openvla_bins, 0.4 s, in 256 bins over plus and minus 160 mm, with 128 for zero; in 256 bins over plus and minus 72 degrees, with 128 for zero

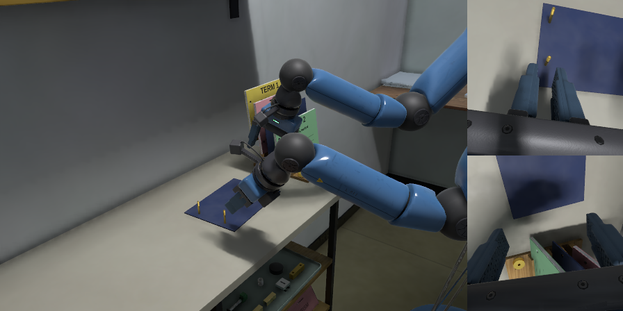R 91 -9 1016, -22 77 60, -82 -48 32, 94. L 5 109 887, -48 51 71, 62 -37 69, 20. Base. Camera 1336, -5 -91 -41

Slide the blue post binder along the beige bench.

128 128 128 128 128 128 255 122 131 141 127 130 133 53 128 128 128
